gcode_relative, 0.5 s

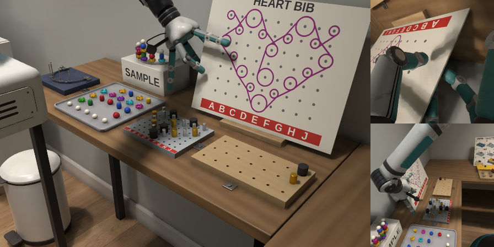R 713 78 930, 14 -66 -74, 96 27 -6, 29, tips 0 -23 146, 110 -36 132, 14 18 146, -13 18 147, -109 -35 133. Base. Camera -46 -557 1280, 64 60 -47, 68 -73 -1

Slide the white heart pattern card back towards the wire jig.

G91 G1 X4.6 Y25.1 Z19.2 A0.0 B0.0 C0.0 S29.5
M100 (index) 1.4 -0.4 -1.0
M100 (little) -2.6 -0.9 -2.2
